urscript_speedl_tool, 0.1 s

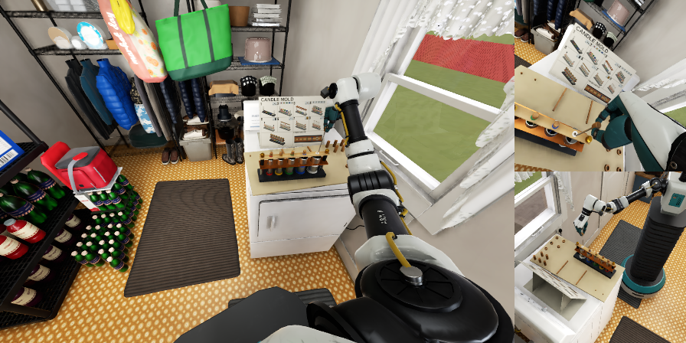R 301 358 655, -2 100 0, -1 -1 100, 2, tips 16 34 124, 16 58 126, 7 45 63, -10 43 56, -22 41 51. Base. Head -26 43. Camera 1556, 1 69 73, 100 -2 0

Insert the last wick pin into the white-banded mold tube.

speedl(in_tool([0.008, 0.015, 0.041, -0.17, 0.06, 0.00]), a=5)
rq_move(255)
set_thumb([0.000, 0.000, 0.000])
set_index([0.000, 0.000, 0.000])
set_middle([0.000, 0.000, 0.000])
set_ring([0.000, 0.000, 0.000])
set_little([0.000, 0.000, 0.000])
set_base([0.000, 0.000, 0.00])
set_head([0.00, 0.00])
